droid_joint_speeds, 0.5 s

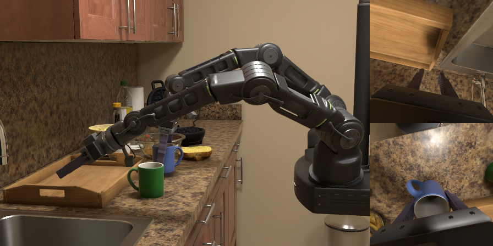R joints -36 52 -23 70 -6 58 22, 635 -2 69, 19 0 -98, -3 100 -1, 79. L joints 25 46 17 68 -40 9 6, 828 372 107, 84 1 -54, -1 100 0, 44. Torso joints 575. Camera 223 1633 455, 20 -97 -16, -98 -20 -1

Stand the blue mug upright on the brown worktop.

[-0.01, 0.04, -0.05, 0.04, 0.06, -0.07, 0.01, 0.37, 0.00, 0.00, 0.00, 0.00, 0.00, 0.00, 0.00, 0.60, 0.000]
